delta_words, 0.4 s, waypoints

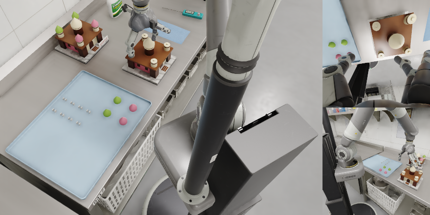R -66 820 884, 0 100 0, 68 -1 74, 112, tips 0 -73 176, 30 124 157, 0 63 178, -30 125 157. Base. Camera 1031, 1 83 56, 100 -1 0

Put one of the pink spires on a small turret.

R left 22 down 27 near 90 cw 15 close 31t500514500i500499501m500481495r500500500 B500500500
